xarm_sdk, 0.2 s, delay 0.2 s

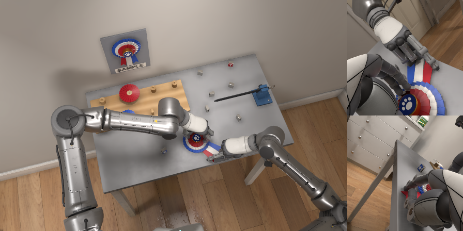R 502 -168 -8, -2 25 -97, -9 96 25, 0, tips 27 86 102, 31 117 132, 6 44 70, -10 40 63. L 559 -48 40, 0 0 -100, -1 100 0, 51, tips 13 -17 134, 26 -84 135, 7 -85 136, -11 -43 71. Base. Camera 55 -11 1328, 42 5 -91, 9 -100 -1
right.set_servo_cartesian([501.7, -167.6, -7.7, 165.5, 0.2, -174.7])
right.set_gripper_position(0)
right.move_thumb(27.2, 85.5, 102.2)
right.move_index(30.8, 117.5, 131.6)
right.move_middle(5.6, 43.8, 70.3)
right.move_ring(-10.4, 40.5, 63.0)
left.set_servo_cartesian([558.7, -48.2, 39.6, -180.0, -0.2, -179.3])
left.set_gripper_position(416)
left.move_thumb(13.1, -17.4, 134.0)
left.move_index(26.0, -84.1, 135.4)
left.move_middle(6.8, -84.7, 135.5)
left.move_ring(-10.7, -43.2, 70.9)
base.move(0.0, 0.0, 0.0)

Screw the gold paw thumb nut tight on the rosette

right.set_servo_cartesian([501.7, -167.7, -9.2, 165.8, 0.2, -174.7])
right.move_thumb(27.0, 86.1, 102.9)
right.move_index(30.9, 115.7, 132.5)
right.move_middle(5.7, 43.3, 69.0)
right.move_ring(-10.5, 40.4, 63.5)
left.set_servo_cartesian([559.5, -47.9, 38.2, -180.0, -0.2, -179.3])
left.set_gripper_position(228)
left.move_thumb(14.7, -26.8, 134.1)
left.move_index(26.0, -74.4, 135.5)
left.move_middle(6.7, -75.0, 135.6)
left.move_ring(-10.7, -43.2, 71.0)
base.move(-0.1, 0.2, 0.0)
